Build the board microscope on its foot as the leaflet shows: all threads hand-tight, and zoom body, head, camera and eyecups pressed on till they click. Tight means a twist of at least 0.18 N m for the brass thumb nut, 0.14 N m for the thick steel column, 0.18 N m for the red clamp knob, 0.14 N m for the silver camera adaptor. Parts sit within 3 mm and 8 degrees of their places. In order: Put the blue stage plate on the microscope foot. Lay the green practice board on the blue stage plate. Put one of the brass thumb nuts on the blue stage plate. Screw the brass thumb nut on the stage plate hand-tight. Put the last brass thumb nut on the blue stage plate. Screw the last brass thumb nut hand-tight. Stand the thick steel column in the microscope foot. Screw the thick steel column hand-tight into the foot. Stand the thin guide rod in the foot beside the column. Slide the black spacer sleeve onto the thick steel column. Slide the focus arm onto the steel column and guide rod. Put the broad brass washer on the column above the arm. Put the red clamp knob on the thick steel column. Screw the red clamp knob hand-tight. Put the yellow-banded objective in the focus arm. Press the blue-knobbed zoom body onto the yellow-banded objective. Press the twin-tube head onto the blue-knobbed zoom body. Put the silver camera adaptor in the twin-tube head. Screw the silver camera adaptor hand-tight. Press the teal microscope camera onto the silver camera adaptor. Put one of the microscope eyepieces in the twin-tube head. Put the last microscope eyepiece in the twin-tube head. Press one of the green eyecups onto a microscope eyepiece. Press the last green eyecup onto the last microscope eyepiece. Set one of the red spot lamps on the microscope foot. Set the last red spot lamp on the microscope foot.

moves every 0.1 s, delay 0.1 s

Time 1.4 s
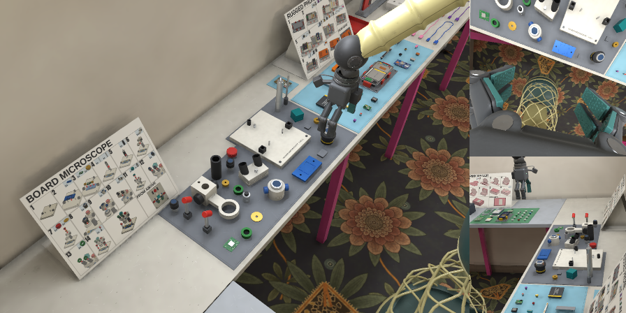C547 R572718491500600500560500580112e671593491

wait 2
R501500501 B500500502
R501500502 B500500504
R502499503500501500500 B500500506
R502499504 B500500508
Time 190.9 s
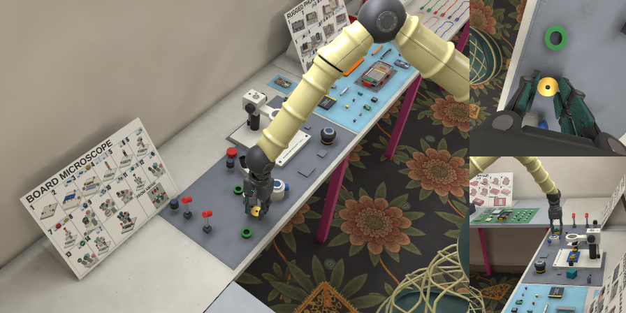C547 R516786470499600500415499552035e593643506

R501467547500488499500e525491545
R500475554500486499500e524498549
R500476555500485500500e525500545
R501476553501486500500e525500541
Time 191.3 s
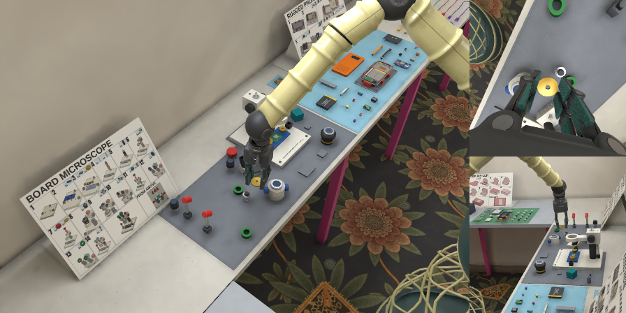C547 R516773492499600499406499534035e604640526

R501476553501486500500
R500476554500486500500
R500477555500486500500
R501476554501486500500
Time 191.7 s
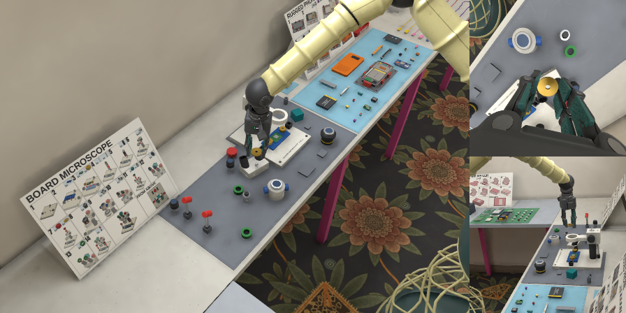C547 R517763515499600499401499513035e615641542

R501476553501486500500
R501476553501486500500e523509529
R500476555501486500500
R500476555501485500500
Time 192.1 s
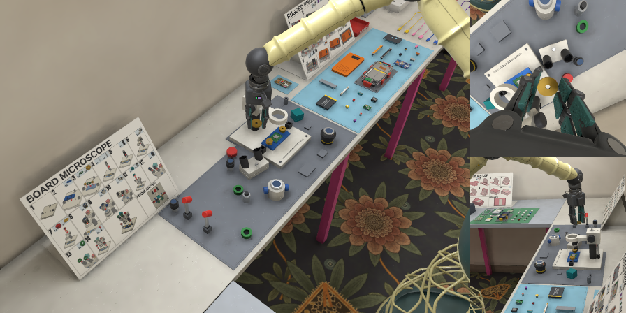C547 R517752539499600500400499491035e626644555

R500476552500486500500
R501479546500488500500
R501484540501489500500
R500490533501490500500e506509511
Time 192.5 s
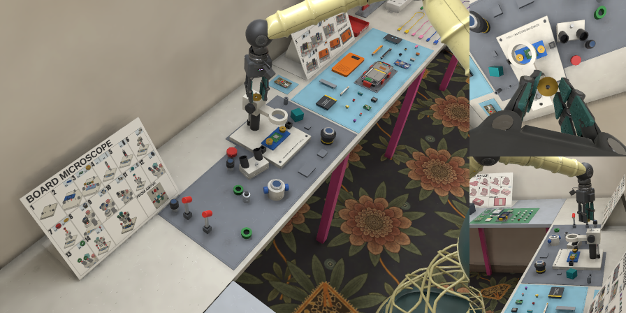C547 R517743560499600499404499472035e632648562

R500497526501493500500e503510509
R500505516501496500500e500508505
R500509507
R500508501
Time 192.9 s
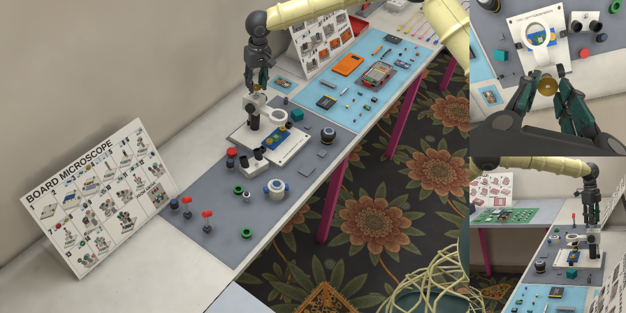C547 R517745568499600500406499465035e633651565

R500505499
hold
R500501499
hold
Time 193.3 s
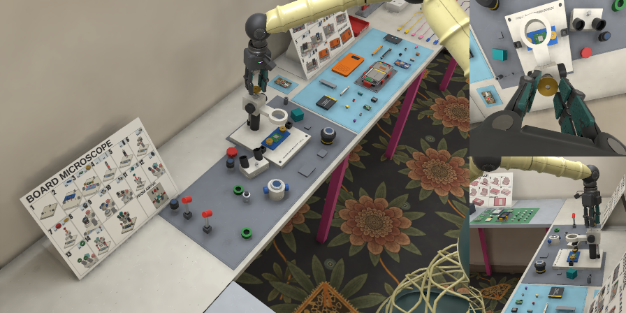C547 R517746568499600500406499465035e632652565

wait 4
R501500499
R502502499
R502504498
R501505498500500499500
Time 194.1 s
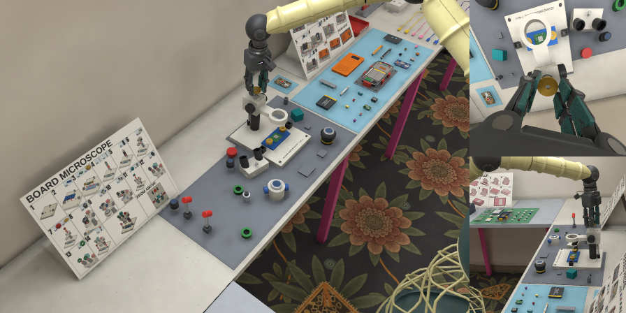C547 R518747568499600500406499465035e632652565

R501505499
R500505500
R500505500
R500505499
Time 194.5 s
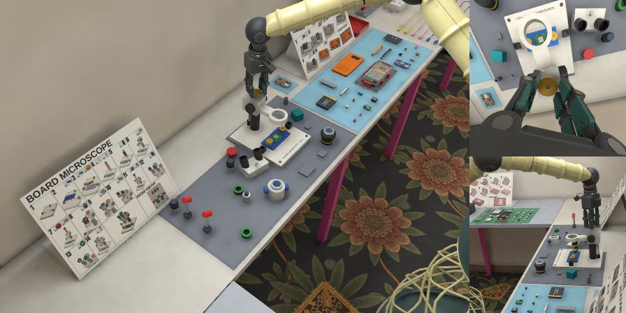C547 R518750568500600500406500465035e631653565

R500505499
R501505499
R501504499
R500504500
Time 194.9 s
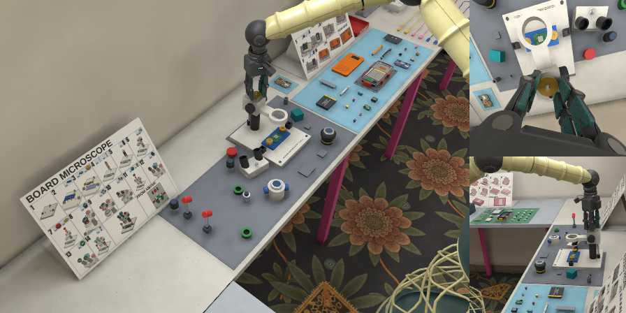C547 R518752568500600500406500465035e631654565

R500505500
R500504499
hold
hold
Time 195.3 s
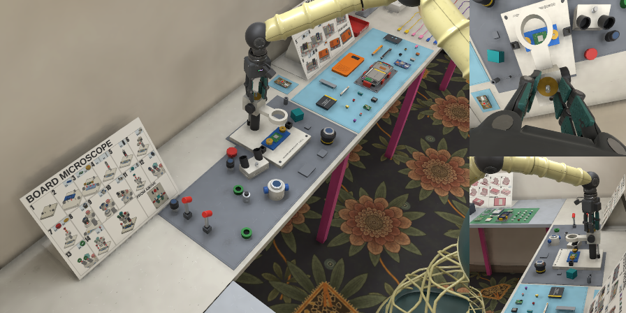C547 R518754568500600500406500466035e631654565

R500501499500500500515
R500501499500500500509
hold
hold
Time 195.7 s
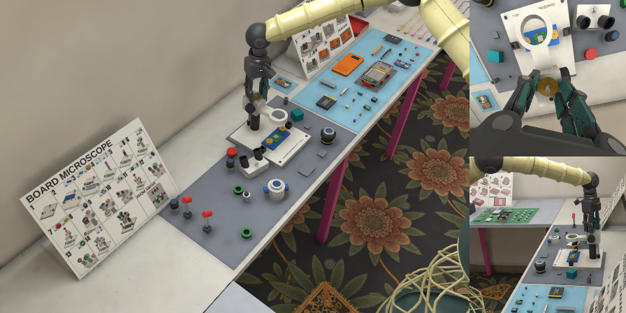C547 R518754568500600500406500466044e631654565

R500499500
R500495500
R500488499
R498477495
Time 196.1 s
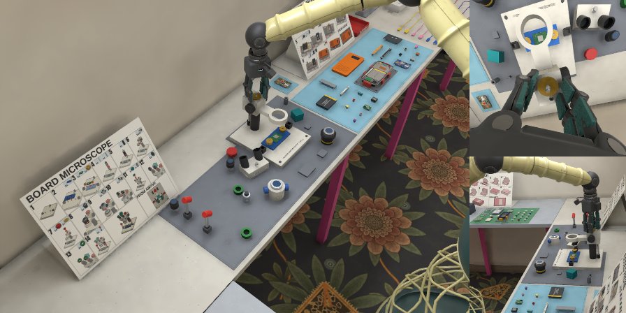C547 R518753568500600500406500465045e631653565

R493469489500499500506e500491494
R483472475
R475484463500498500500
R472506458
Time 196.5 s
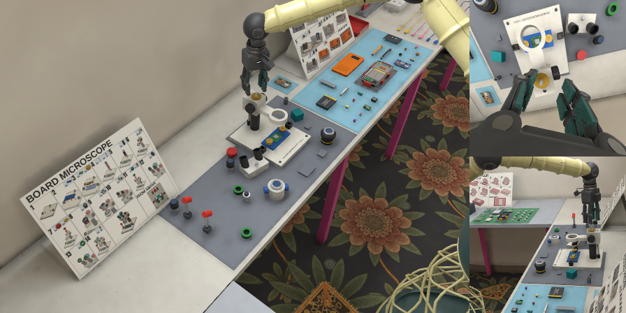C547 R513742560500600500407500464050e627650559

R474525460500498500500
R478539467500498500500e470517485
R482546474e473522489
R486550478500499501500e475523491
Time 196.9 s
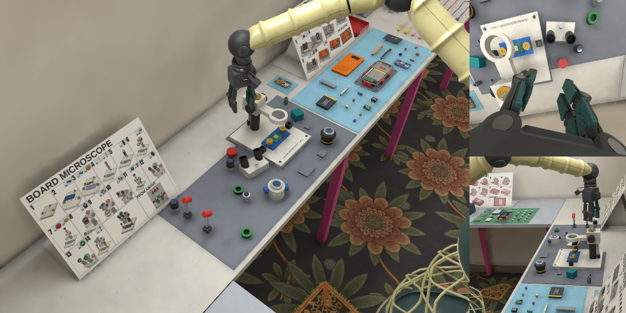C547 R502753545501600500408501462050e613656552

R488550480500499501500e477524491
R490546484
R492540488500499501500
R496532493
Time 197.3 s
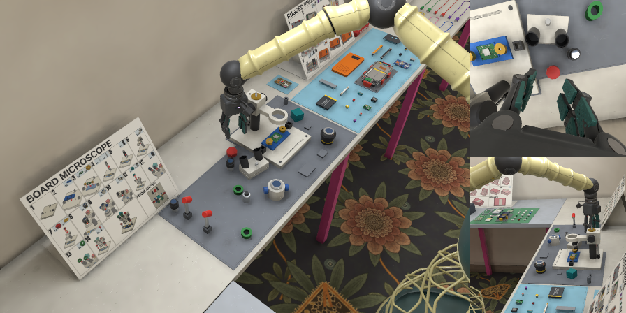C547 R497774537500600500408501461050e604666548

R498525496
R499519497
R500515498
R500509500
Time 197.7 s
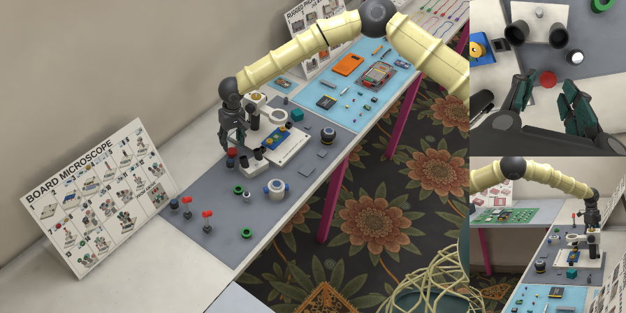C547 R496785535500600500408500460050e601670547

R500504500
hold
hold
hold
